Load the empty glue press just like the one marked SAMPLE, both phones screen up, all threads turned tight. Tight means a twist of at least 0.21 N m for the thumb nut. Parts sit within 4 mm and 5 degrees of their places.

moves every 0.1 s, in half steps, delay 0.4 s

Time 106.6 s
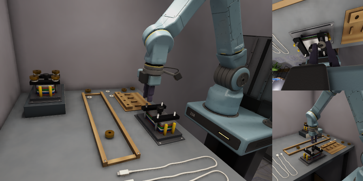C520 R517552378500600500458500591020e566444410

R500510500500500498500
R500520500
R500524500
R502520502
R500520502
R500520500
hold
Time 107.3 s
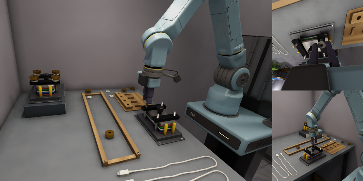C520 R517556378501600500458500591020e564446409

hold
R500500500
hold
R500500500500500500510
R500500500500500500508
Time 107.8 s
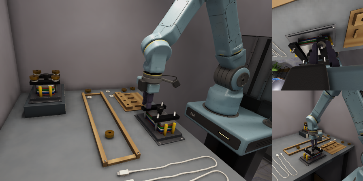C520 R517559379501600500458500591020e562447408

hold
hold
hold
R500498498
R502494496
R502480496
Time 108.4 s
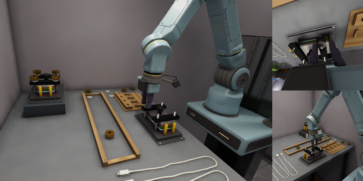C520 R517560379501600500458500591028e562447408

R498466502
R482460524
R464464550
R449488570
R441512578
R439528580
